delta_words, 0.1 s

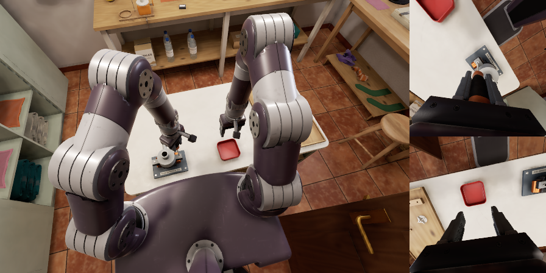R 111 732 398, 0 100 -1, -97 0 -24, 60. L -126 734 333, 0 100 1, -54 1 -84, 30. Base. Head -13 63. Camera 958, 0 89 45, 100 0 0

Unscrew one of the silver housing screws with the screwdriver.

R away 1 L up 11 ccw 5 close 30 B500500500
